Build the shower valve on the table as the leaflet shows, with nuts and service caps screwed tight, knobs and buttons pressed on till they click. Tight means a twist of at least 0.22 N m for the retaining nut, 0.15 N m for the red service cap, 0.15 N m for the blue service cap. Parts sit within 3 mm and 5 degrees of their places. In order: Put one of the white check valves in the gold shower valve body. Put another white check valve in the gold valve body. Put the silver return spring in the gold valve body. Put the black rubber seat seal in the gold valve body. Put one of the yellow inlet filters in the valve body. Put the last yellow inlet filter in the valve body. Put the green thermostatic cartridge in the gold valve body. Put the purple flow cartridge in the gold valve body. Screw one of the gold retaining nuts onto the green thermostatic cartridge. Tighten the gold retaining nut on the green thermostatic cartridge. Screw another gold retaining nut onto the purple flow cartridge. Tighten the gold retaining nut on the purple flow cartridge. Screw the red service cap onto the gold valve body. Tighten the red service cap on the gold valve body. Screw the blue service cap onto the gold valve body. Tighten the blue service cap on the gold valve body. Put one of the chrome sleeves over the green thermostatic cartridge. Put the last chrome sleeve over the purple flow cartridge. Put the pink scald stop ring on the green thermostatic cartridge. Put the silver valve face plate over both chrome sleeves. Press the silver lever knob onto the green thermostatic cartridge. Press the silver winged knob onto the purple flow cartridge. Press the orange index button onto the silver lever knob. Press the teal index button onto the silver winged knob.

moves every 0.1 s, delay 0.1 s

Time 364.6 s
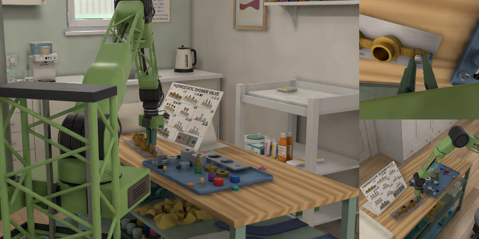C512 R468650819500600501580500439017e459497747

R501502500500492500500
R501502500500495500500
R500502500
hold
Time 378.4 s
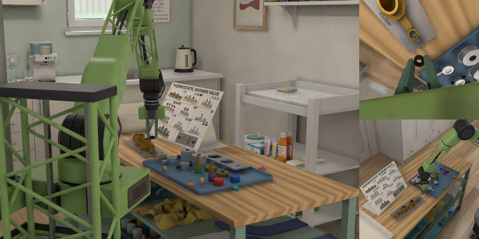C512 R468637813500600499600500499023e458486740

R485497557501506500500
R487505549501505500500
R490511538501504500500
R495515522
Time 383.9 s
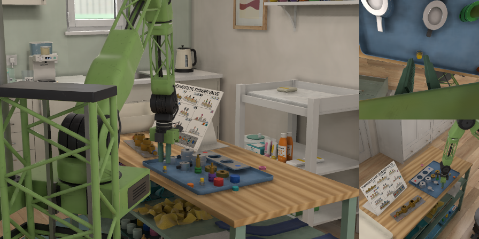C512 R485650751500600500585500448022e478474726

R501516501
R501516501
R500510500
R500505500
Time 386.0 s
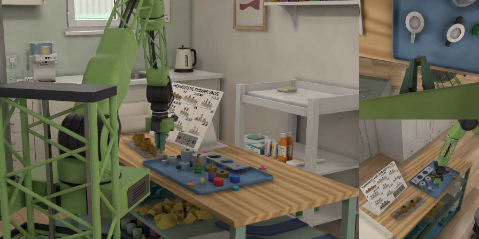C512 R478642774500600499585500448011e468473728

R481494561
R481495561
R482495561
R482495561500499500500
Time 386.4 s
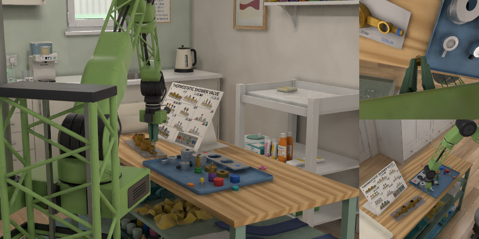C512 R470639800500600500586500448011e460481735

R481495561
R481496561501499500500
R482495561
R482495561
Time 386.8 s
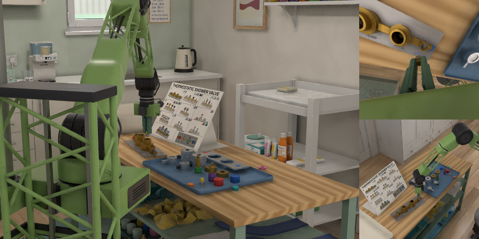C512 R462637826500600499586499449011e453492745

R482496561
R481496561501499500500
R482496561
R483500558
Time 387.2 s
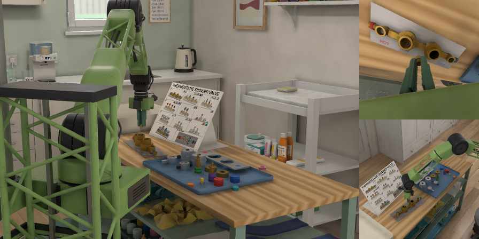C512 R453634853500600499587499450011e448510755

R484505554
R486512545
R490520535
R495523521
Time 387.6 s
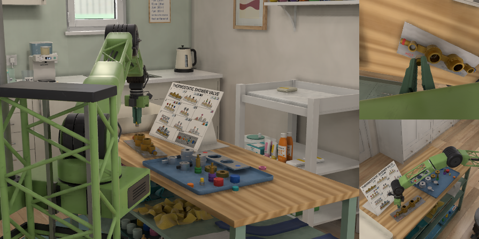C512 R447639872500600499587499450011e444534765

R498522509
R500513502
hold
R500500499500499500500
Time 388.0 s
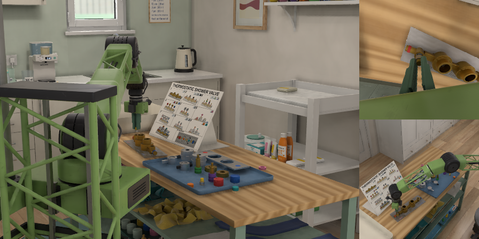C512 R447645875500600500587500450011e444540767

hold
R500500500
hold
R500503500
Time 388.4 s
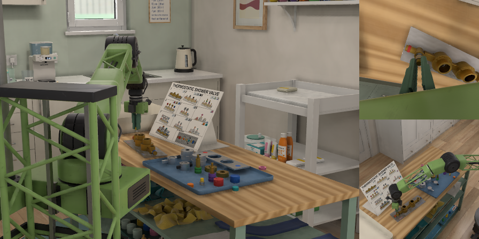C512 R447645874500600500587500451011e444540767

R500507500
R500508500
R499506499
R499504499500497500500
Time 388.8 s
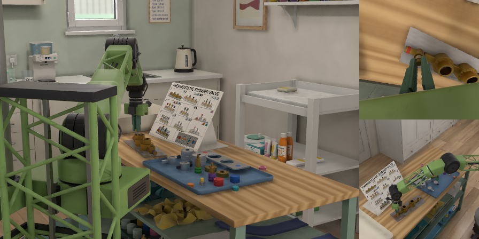C512 R446647874500600500587500451011e444541767

R500503500500493500500
R501502500500490500500
R500501500500490500500
R500502500500490500500
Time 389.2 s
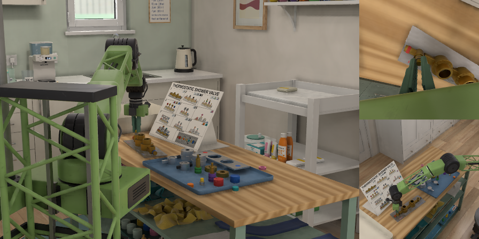C512 R447648874500600500593500462011e444542767

R500503500500490500500
R500502500500492500500
R500501500500494500500
hold
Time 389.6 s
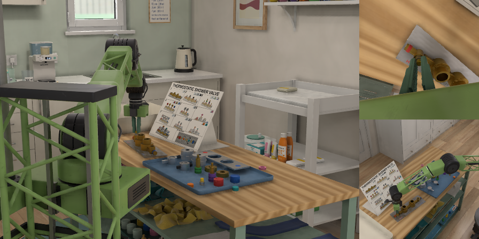C512 R446649874500600500597500474011e444542767

hold
R500503500
R500506500
R500506500
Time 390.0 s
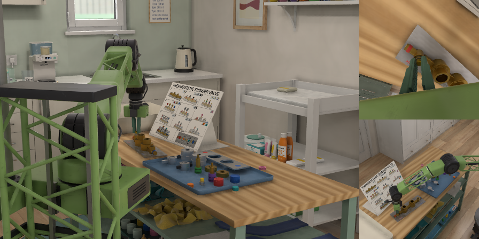C512 R446651874500600500597500475011e444543767

R500503500500500500510
R500501500500500500506
hold
hold
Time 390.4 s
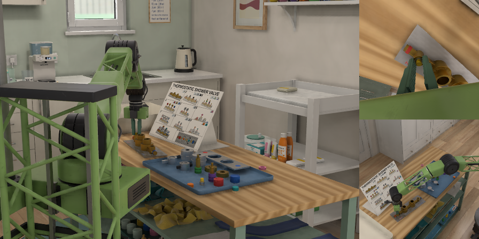C512 R447651874500600500597500475017e444544768

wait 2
R500487499
R502475495
R508469481500502500500
R516475466500504500503
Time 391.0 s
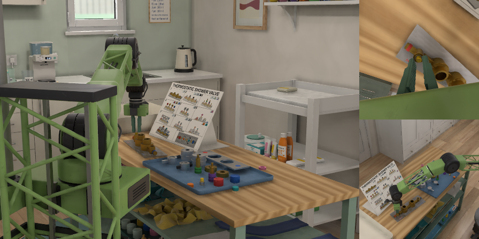C512 R447645872500600500597500474017e445534765

R521481453500505500500
R524489446500505500503
R525496444499505500500
R525499443499505500500
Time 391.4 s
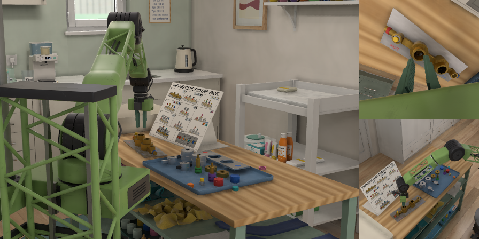C512 R457638852500600501594500467022e451508754

R526500443499506500500
R526500443499506500500
R525500443499506500500
R525500443499506500500
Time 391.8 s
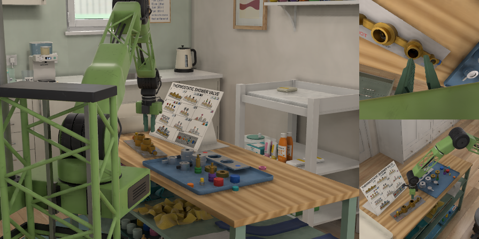C512 R468638827500600501591500459022e458492744

R525500444499506500500
R526500444499506500500
R525500443499507500500
R525500443500507500500
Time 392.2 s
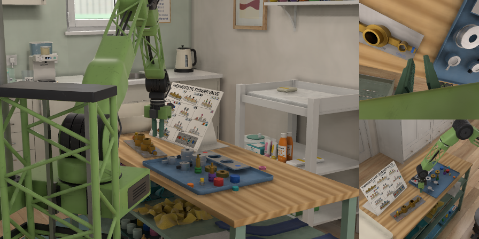C512 R479638803500600500587500451022e467480734

R526500444500507500500
R526500444499506500500
R525500443499506500500
R525501443499507500500
